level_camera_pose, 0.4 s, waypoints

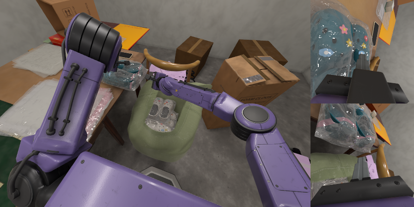R -24 492 559, -44 44 78, 23 -79 57, 0. L -250 453 652, -7 62 78, 23 -75 62, 0. Camera 1320, 0 81 59, 100 0 0
R494623390456544578523421557000 L437613413493562578523425562000

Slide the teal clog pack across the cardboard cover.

L441615410494563577523426563000
